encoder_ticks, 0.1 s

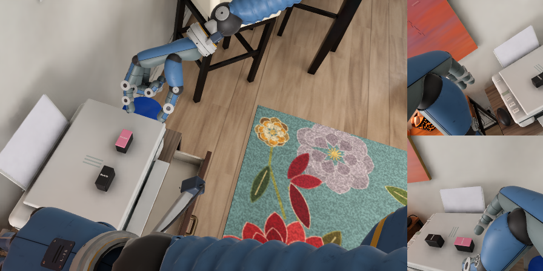R joints 101 46 49 80 -6 -14 -19, 829 -243 968, -2 70 -72, 100 2 -2, 38, tips 27 30 198, 27 119 199, 11 70 119, -18 65 106. L joints 145 -12 1 100 18 -8 -6, 770 166 1112, 0 0 -100, -100 0 0, 154, tips 26 17 196, 37 -167 198, 7 -168 200, -22 -169 194. Torso joints 324. Camera 612 220 1701, 6 -51 -86, -95 -29 11
3194,2566,2604,2957,1979,1883,1828,38,27,30,198,27,119,199,11,70,119,-18,65,106,3698,1912,2062,3184,2255,1961,1976,154,26,17,196,37,-167,198,7,-168,200,-22,-169,194,324

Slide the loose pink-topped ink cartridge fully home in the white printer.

3094,2559,2704,2888,2002,1867,1782,39,27,30,198,26,119,200,11,70,120,-18,65,106,3697,1913,2062,3183,2254,1959,1975,154,26,17,196,37,-167,198,7,-168,200,-22,-169,194,324
